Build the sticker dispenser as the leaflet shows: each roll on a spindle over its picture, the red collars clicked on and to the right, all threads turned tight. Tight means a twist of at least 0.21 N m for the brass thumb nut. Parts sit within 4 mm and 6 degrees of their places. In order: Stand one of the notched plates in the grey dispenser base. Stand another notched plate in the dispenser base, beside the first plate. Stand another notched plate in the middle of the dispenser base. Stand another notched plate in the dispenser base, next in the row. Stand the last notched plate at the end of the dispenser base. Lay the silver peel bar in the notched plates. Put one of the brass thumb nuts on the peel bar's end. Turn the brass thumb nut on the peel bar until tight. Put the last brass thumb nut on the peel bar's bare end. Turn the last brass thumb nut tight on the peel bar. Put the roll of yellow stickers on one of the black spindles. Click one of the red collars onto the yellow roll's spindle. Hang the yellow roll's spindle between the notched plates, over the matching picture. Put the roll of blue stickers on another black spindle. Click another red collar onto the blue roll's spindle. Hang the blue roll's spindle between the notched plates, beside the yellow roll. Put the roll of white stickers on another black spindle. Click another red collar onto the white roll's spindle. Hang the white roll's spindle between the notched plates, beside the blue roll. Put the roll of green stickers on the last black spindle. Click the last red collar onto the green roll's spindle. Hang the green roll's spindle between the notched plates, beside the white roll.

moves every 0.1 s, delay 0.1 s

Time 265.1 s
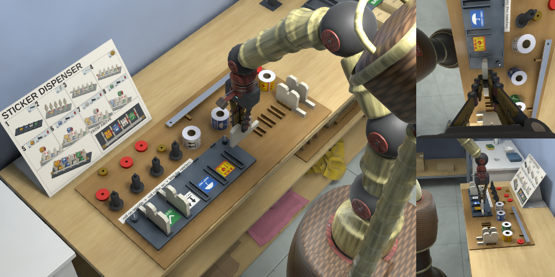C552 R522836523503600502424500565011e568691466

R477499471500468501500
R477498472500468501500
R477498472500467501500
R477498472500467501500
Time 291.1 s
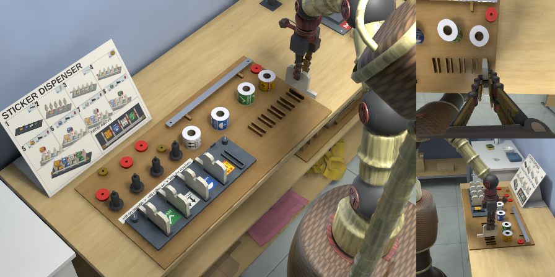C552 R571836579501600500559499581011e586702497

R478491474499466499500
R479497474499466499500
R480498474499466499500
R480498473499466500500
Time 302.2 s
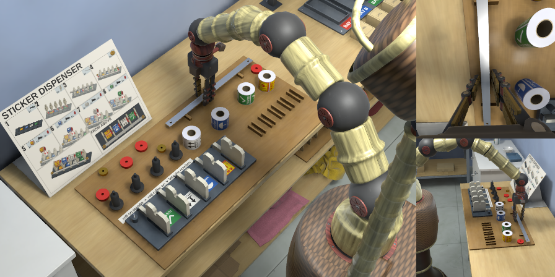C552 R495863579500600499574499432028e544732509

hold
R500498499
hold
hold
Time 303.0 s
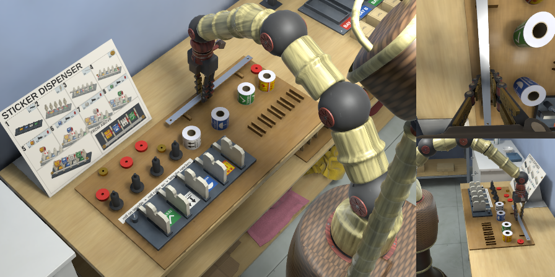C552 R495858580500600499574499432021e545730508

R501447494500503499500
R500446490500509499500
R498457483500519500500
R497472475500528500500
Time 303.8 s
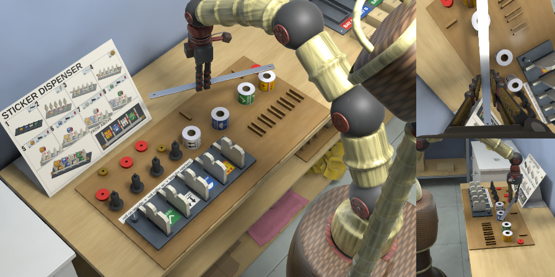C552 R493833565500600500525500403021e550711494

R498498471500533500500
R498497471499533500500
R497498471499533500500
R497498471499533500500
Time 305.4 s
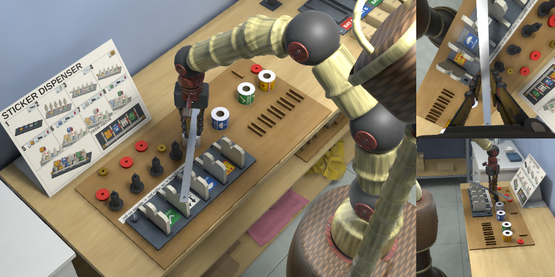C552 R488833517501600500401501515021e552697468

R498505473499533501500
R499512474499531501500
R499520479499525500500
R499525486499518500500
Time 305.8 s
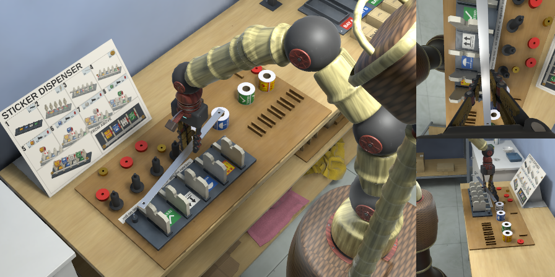C552 R486837506501600500418501558021e552696463

R500528492499509500500
R501526497500503501500
R502520500
R502514500
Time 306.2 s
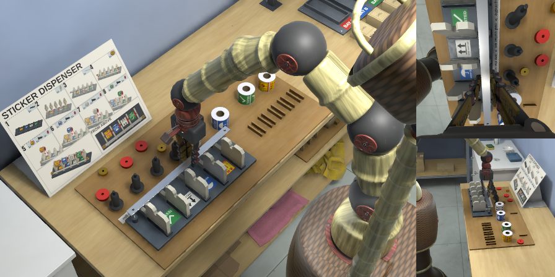C552 R486849503501600499426501567021e546701465

R501506500
R501501500
hold
hold
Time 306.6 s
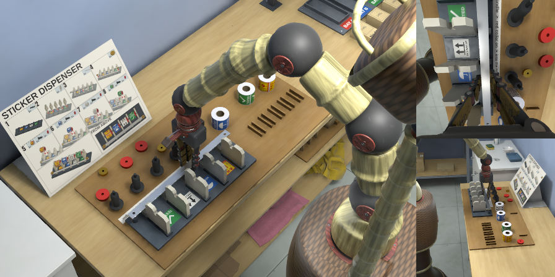C552 R486852503501600500426501567021e544703466

hold
hold
R502497501
hold
R502498501
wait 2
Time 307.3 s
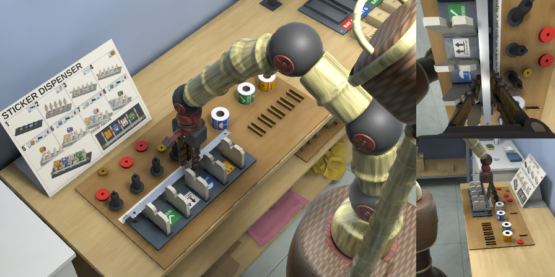C552 R486852503501600500426501567021e544703466

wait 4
R501499500
R501501501500501500500
R501503500
R501502500
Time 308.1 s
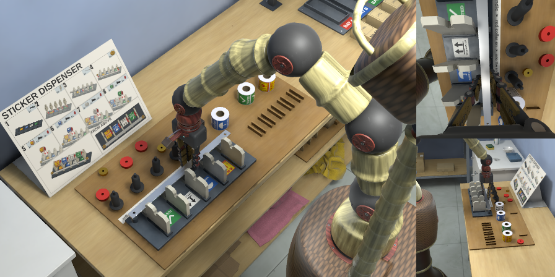C552 R486853503501600500427501568021e544704466

R501501499
hold
R500499500
R500498502
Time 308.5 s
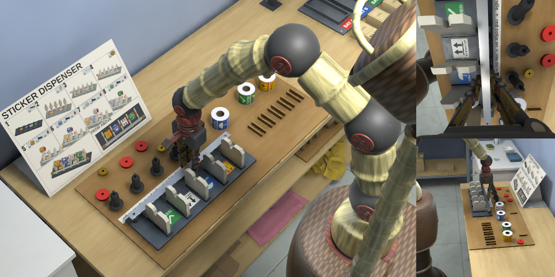C552 R486854503501600500427501568021e543704466

R501498502
R503498501
R503499500
hold
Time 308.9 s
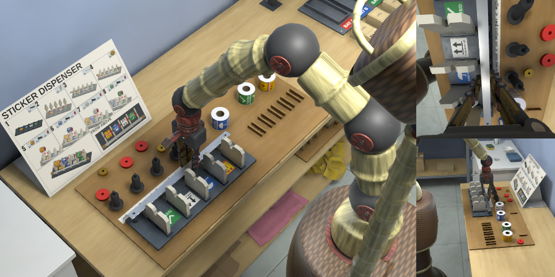C552 R486854504501600500427501568021e543704467

R501500499
R501501499
R501503500
R501504501
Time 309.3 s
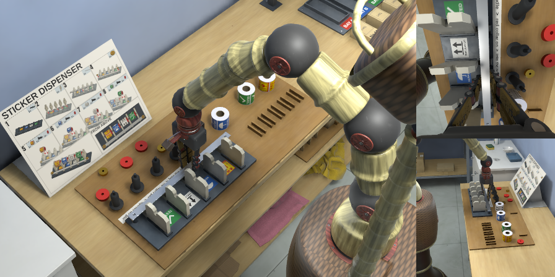C552 R486855503501600500427501568021e543705467

R501504500
R501503500
R502502500
hold
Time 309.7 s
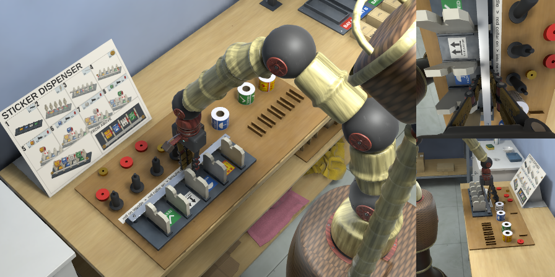C552 R486857503501600500427501568021e542706468

hold
R501500500500500500513
hold
hold
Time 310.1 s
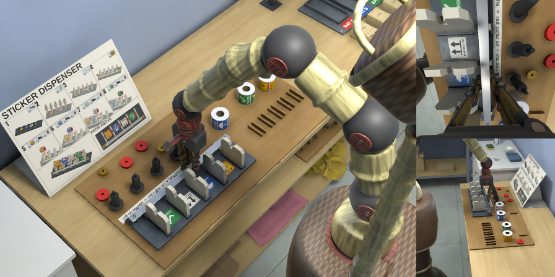C552 R486858503501600500427501568021e542706468

hold
hold
hold
hold
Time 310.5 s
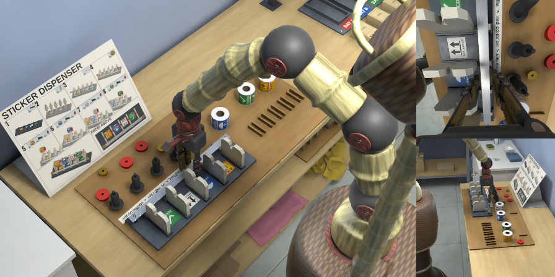C552 R486858503501600500427501568034e541707468

hold
R501491500
R501482501
R499468503500496500500
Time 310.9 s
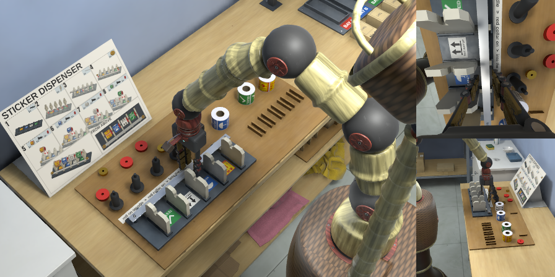C552 R486856503501600500427501568034e542706467

R496460506499489500500
R489463512499479500500
R484474517500471500508
R481487520500467500500
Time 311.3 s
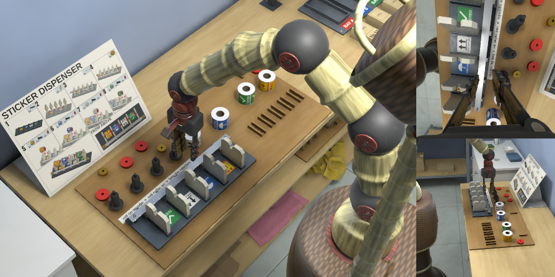C552 R482842507501600499414501550034e547700465

R481494520500466500500
R482497520500466500500
R482497520500466500500
R482499519500466500500
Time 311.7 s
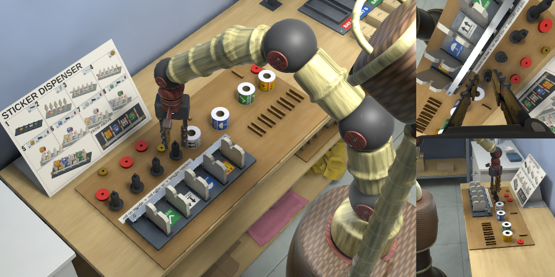C552 R474840516501600499400501503034e542704469

R482502519500466500500
R482510519500466501500
R483517519500469501500
R488527514500477501500
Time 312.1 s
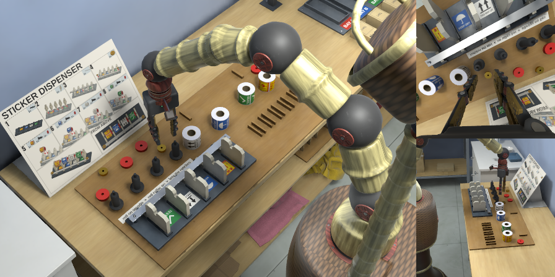C552 R465843524502600498411501454042e536710475

R494532508501487501500
R499528503501494501500
R501518500
R502507500
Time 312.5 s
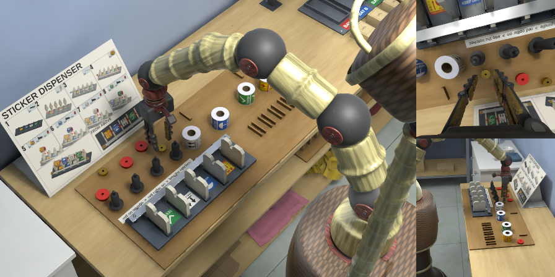C552 R462855527502600499421501439042e530719480

R502501500
hold
hold
hold
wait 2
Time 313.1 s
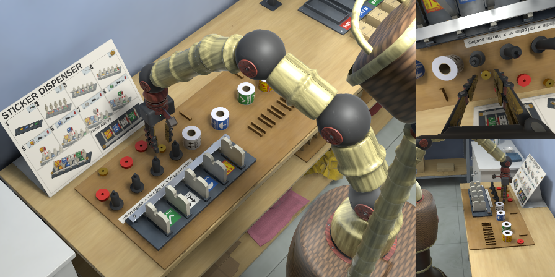C552 R462857527501600499421500439042e529720480

R501505500
R501512500500501500475
R501516499
R501513500
R502507500
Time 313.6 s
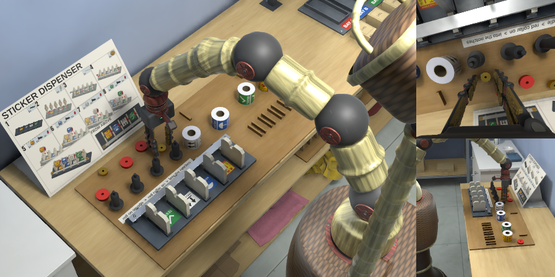C552 R462861527501600499420501440042e527723481

R502501500
hold
hold
hold
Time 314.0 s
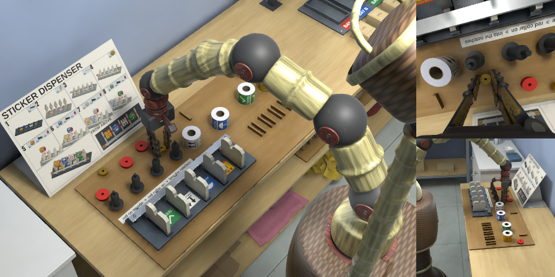C552 R462864527501600499420500440026e527724481

hold
R501492500
R502484500
R502471500500500500490
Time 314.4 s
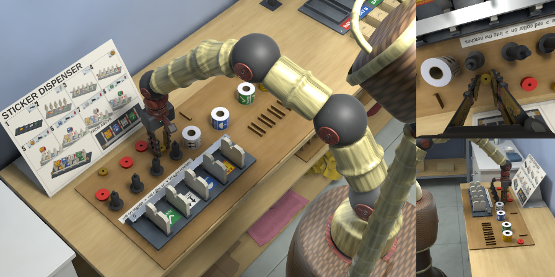C552 R462863527501600499420501440025e527724481

R503460500
R509452500
R518453502
R533465503
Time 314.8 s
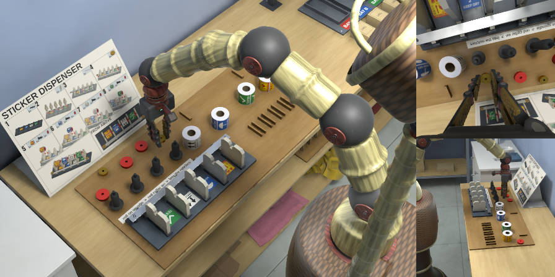C552 R464848527501600500420501440025e532715478

R546480505
R553492505
R554497506
R555499505
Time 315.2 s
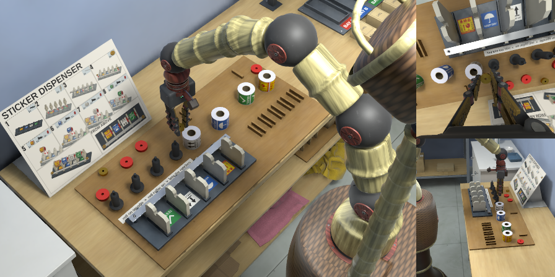C552 R480838528500600499420500440025e545705475

R554499505
R552502505
R547507505
R533516503
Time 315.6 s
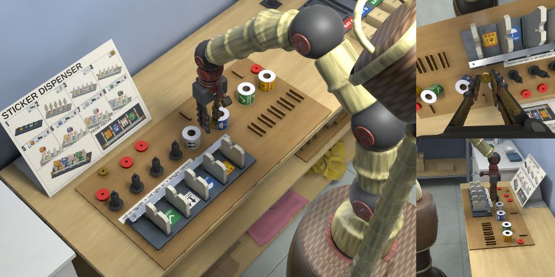C552 R503839530500600499420500440025e557699474

R518523502e496507512
R507522500501499499500
R502516499
R502507498
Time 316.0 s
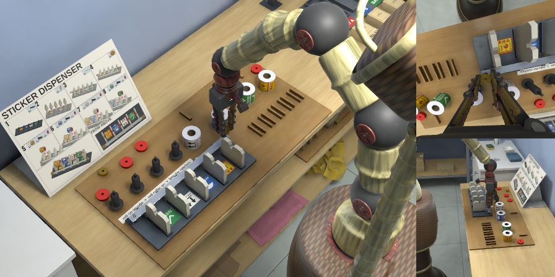C552 R512847532501600499420500440025e558701478

R502500499
hold
hold
R500499500
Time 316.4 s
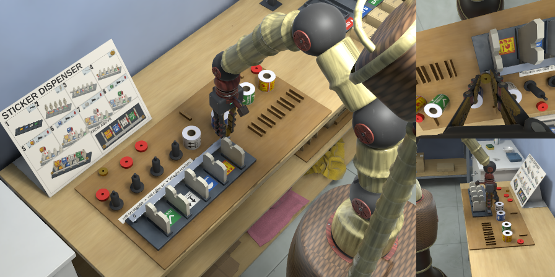C552 R512850531501600500420501439025e557701478

hold
R500499499
R500499499
hold
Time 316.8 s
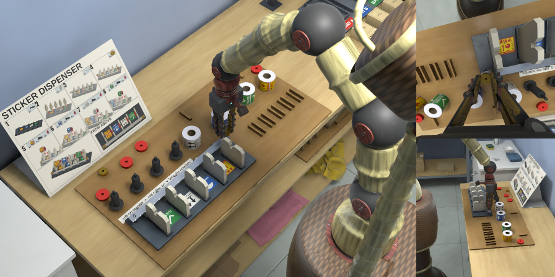C552 R512850531501600499420501439025e557702479

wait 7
R501497499
hold
hold
hold
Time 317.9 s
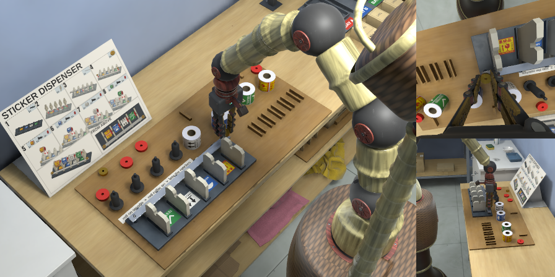C552 R512850531501600500420501439025e557701479

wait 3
R501499499
R501500499
R501501500
R501501500500500501500
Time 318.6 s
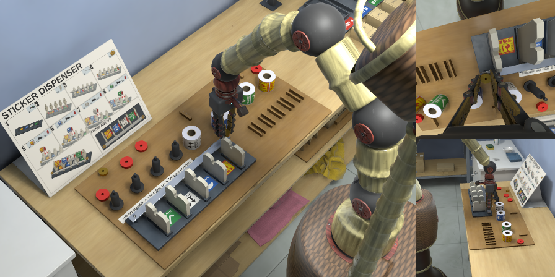C552 R512850531501600500420501439025e557702479

R501501500
R501501499
R501502499
R501502499
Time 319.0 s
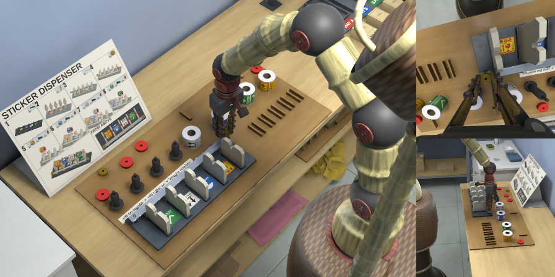C552 R512851531500600499420500439025e557702479

R501503499
R501503500
hold
R501499499
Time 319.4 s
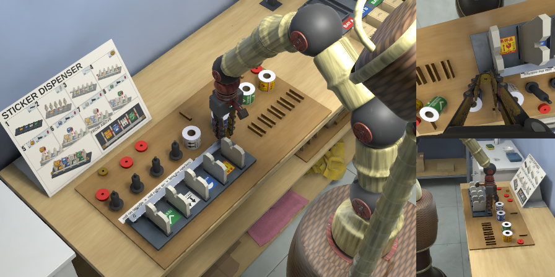C552 R512853531500600499420500439025e556703480

R501498499
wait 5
R501498499500507500506
R501498499500516500500
R501498499500530500500
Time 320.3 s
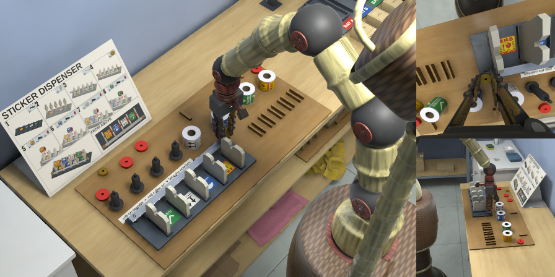C552 R512853531500600499418500442025e556703480

R501498499500541500500
R501498499500547500500
R501498499500549500500
R500498499500549500500
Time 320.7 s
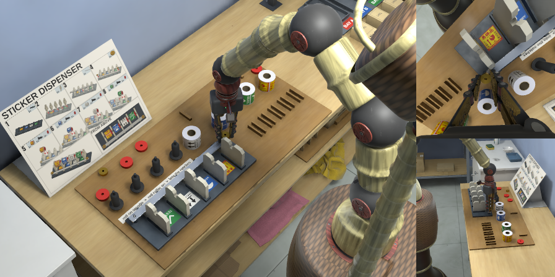C552 R512853531500600500400500493025e556703480

R500498499500549500500
R500498500500549500500
R500498500500549500510
R500498500500549500508
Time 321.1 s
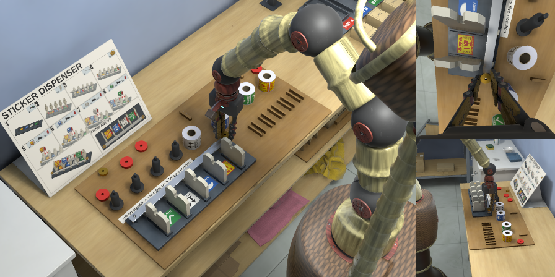C552 R512853531501600499421501561025e556703480

R501498499500542500500
R501499499500508500500
R501499499500470500500
R501499500500451500500
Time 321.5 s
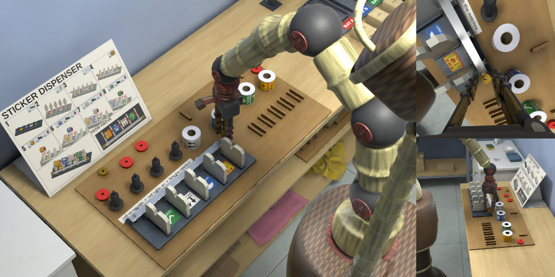C552 R512853531501600499458501591035e556703480

R501498500500448500500
R501498499500448500500
R501498499500448500500
R501499499500448500500
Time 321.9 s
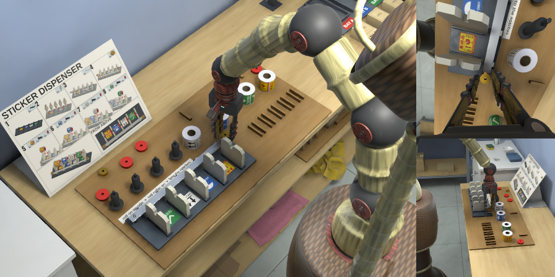C552 R512853531501600500408501539033e556703480

R501499500500447500488
R501499500500447500500
R501498500500455500500
R501498499500491500500
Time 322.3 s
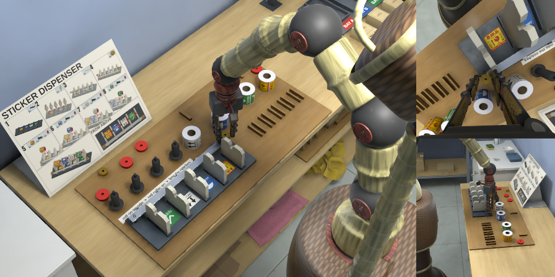C552 R512853531501600500407501463033e556703480

R501498499500529500500
R501498499500548500500
R501498500500552501500
R500498500500553501500
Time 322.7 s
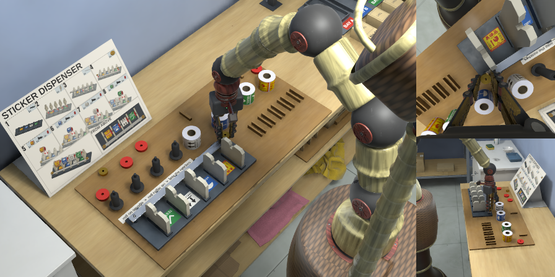C552 R512853531501600500401501484026e556703480

R501498500500553500495
R501498501500552500500
R501498501500552500510
R501498501501552500508
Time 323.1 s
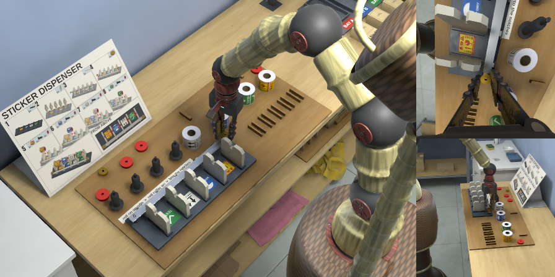C552 R512853531501600499418501557025e556703480

R501498501501545500500
R501498501500510500500
R501498501500471500500
R501498500500451500500
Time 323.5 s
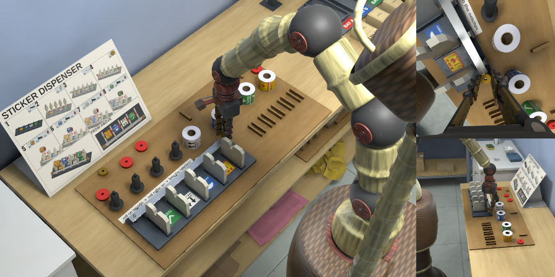C552 R512853531501600499458501591029e556703480

R501499498500448500500
R501498499500448500500
R501498499500448500500
R501498500500448500500
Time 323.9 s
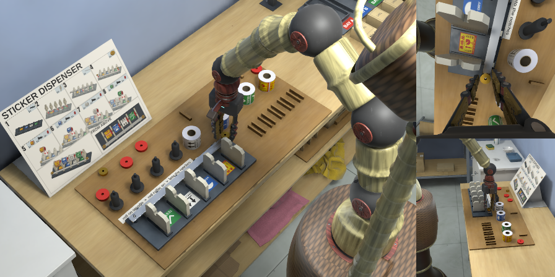C552 R512853531501600499408501539033e556703480

R501499499500448500488
R501499500500448500500
R501499499500451500500
R501498500500469500500
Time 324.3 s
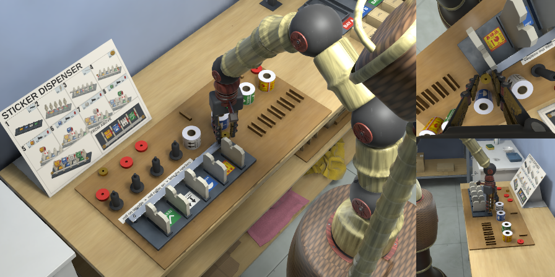C552 R512853531501600499407501464033e556703480

R501498499500488500500
hold
hold
hold
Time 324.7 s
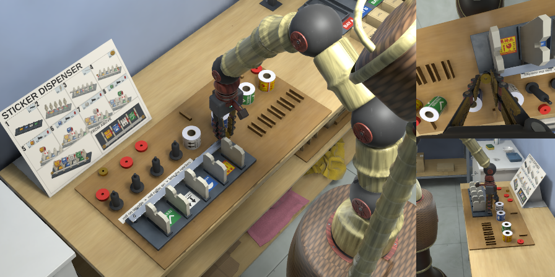C552 R512853531501600499421500439026e556703480

R501499499500501500495
hold
hold
R501498499500521500500
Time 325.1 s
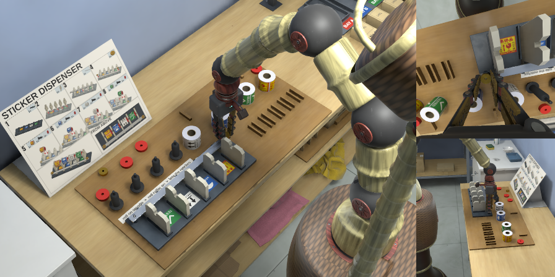C552 R512853531501600499420500440025e556703480

R501498499500542500500
R501498499500551501500
R500498500500552501500
R500498500500553500500
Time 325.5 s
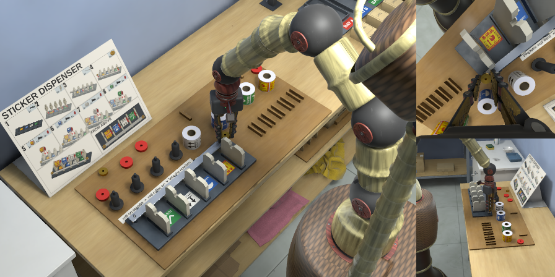C552 R512853531501600499400500494025e556703480

R500498500500553500500
R500498500501552500500
R500498500501552500510
R500498500500552500508
